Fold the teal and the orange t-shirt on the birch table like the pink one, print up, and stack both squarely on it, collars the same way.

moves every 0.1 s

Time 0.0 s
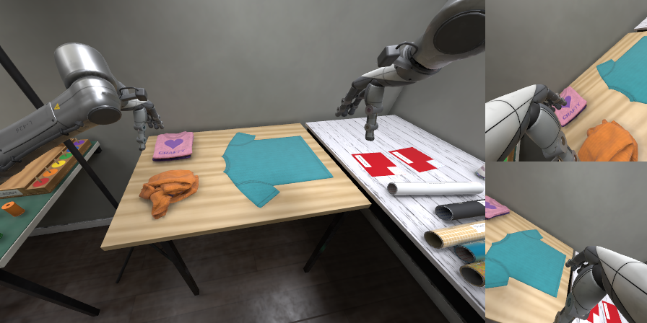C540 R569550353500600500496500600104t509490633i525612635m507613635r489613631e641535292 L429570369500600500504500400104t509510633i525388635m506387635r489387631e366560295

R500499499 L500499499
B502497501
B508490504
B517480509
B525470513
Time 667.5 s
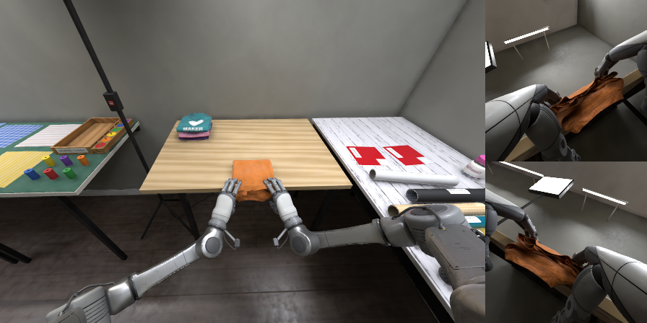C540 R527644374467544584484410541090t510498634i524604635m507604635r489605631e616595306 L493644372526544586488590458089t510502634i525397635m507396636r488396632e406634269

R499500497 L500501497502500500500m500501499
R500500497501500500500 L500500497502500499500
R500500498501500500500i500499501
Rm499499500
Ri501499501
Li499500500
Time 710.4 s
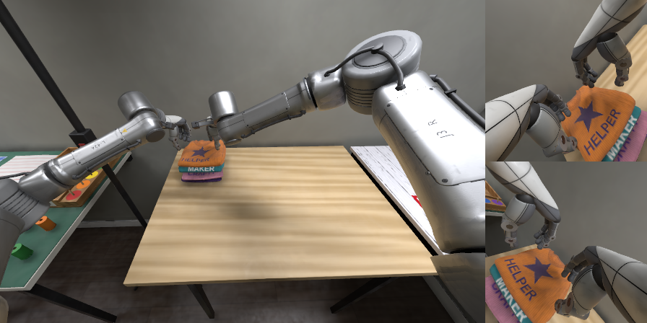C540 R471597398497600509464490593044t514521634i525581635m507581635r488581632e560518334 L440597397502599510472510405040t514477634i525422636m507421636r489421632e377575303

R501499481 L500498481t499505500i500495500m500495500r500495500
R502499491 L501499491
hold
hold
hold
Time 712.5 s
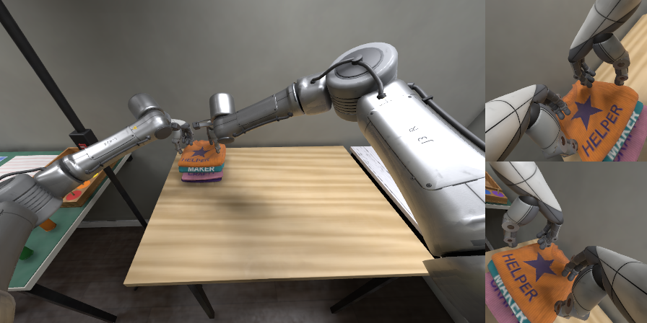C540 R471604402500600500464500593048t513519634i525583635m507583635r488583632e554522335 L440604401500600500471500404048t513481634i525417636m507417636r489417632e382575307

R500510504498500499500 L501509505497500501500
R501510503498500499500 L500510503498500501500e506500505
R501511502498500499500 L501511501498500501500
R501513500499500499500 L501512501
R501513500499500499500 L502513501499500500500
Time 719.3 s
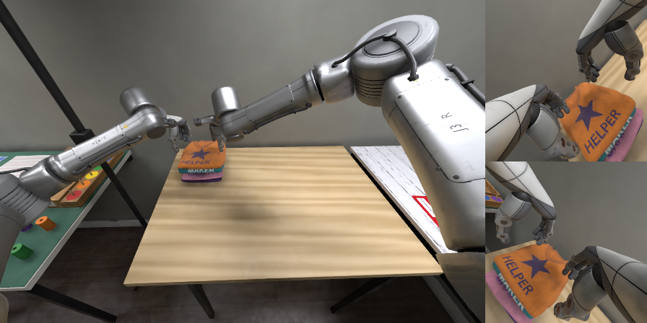C540 R476594395498600505467495594057t513515635i525587635m507587636r488588632e561514333 L440595394500600504475504403058t513486634i525412636m506412636r488411632e378573304

R519484484504502501500t499496500i500504500m500504500r500504500 L501484485504498499500t499505500i500495500m500495500r500496500
R524486483503502501500t500499500i500501500m500501500r500501500 L501486485504497499500t500501500i500499500m500499500r500499500
R528487482502502501500t499496500i500504500m500504500r500504500 L500486483503497499500t499504500i500496500m500496500r500496500
R531488482502503501500t500498500i500501500m500501500r500501500 L500487482502497499500t500502500i500498500m500498500r500498500
R533489482502503501500t499495500i500504500m500504500r500504500e530491489 L499488482502497499500t499505500i500495500m500495500r500495500
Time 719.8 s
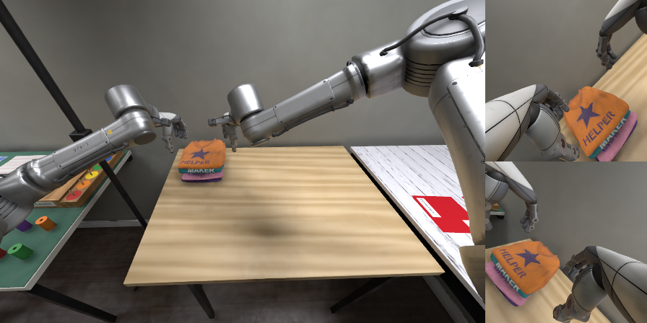C540 R490587386496599511472488595064t512511635i525591636m507591636r488591632e577508328 L440588386502599511480511403066t512490634i525408636m506408636r488407632e373572299

R536491481502502500500t500498500i500502500r500502500 L498489481503497500500t500502500i500498500m500498500r500498500e491497491
R537492481502502500500t499495500i500505500m500505500r500505500 L499491481503497500500t499504500i500496500m500496500r500495500e491496491
R538493482502502500500t500497500 L499492481502497500500i500498500m500498500r500497500
R539495483501502500500t499495499i500506500m499505500r500506500 L499493482502498500500t499505500i500495500m500495500r500495500
R538496483501502500500i500503500r500503500 L498493482502498500500t500503500i500497500m500497500r500498500
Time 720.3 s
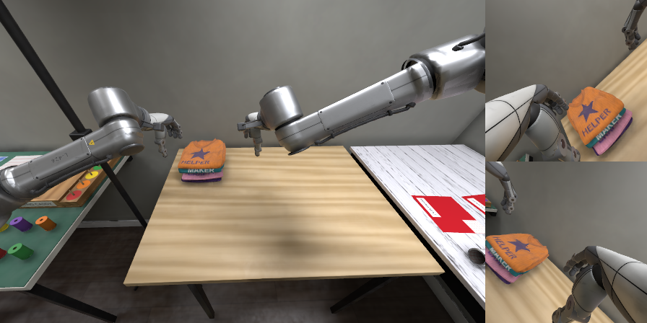C540 R510583377496599516475483595077t511505634i525598636m506598636r488599632e597505320 L438584376502599516486517402078t511496634i525402636m506402636r488401632e367570294

R536496483501502500500t499494500i500505500m500506500r500505500e533500482 L498494482502498499500t499505500i500495500m500495500r500495500
R535497484501501500500t500498500i500502500m500502500r501502500e531501481 L498496483502498500500r500497500
R534498485501501500500t499496500i500504500m500504500r501504500e530502480 L498496484501498500500t499505500i500495500m500494500r500494500
R534499485501501500500e529504479 L499497484501498500500m500497500r500497500
R532499486501501500500t499494500i500506500m500506500r500506500e528505479 L499498485501498500500t499505500i500495500m500495500r500495500
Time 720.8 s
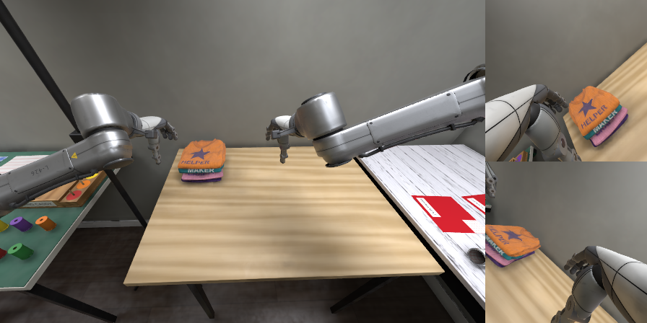C540 R527582370496598519477480595088t510499634i525603636m506603636r489603632e615506309 L437582369502598520489520403091t510502634i525395636m506395636r488395632e364570289

R528499487501502500500t499492500i499508500m500508500r500508500e524505481 L499498486501498500500t499507499i499495500m500493500r500493500
R517500492t499493499i499504500m500508499r500508499e513503489 L499499492t499506499i500495500m500493500r500493500
Ri500504499e502500498 L499500497500500500500i500496499
Rt500498500
Rm500501500r500501500
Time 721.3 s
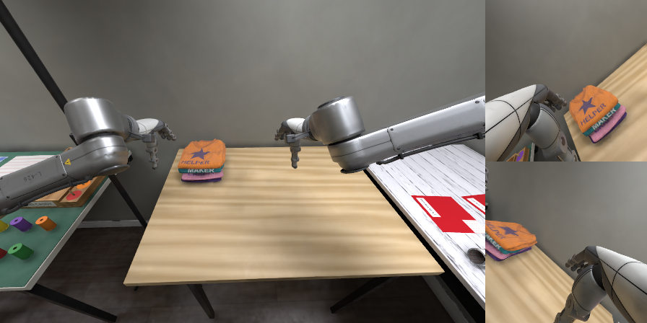C540 R534582367496598520479479596104t509490633i525612635m506612635r489613631e622507304 L437582365502598521491521403104t509510633i525389635m506388636r488387632e362570286

hold
hold
hold
hold
R500499499
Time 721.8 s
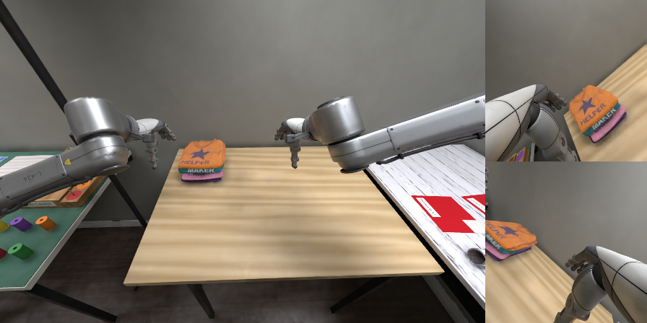C540 R534582367496598520479479596104t509490633i525612635m506613635r489613631e622507304 L437582365502598521491521403104t509510633i525389635m506388636r488387632e362570287

hold
hold
hold
hold
hold
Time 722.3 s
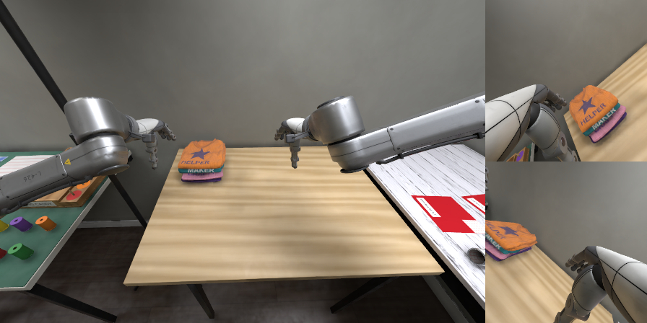C540 R534582367496598520479479596104t509490633i525612635m506613635r489613631e622507304 L437582365502598521491521403104t509510633i525389635m506388636r488387632e362570286

done
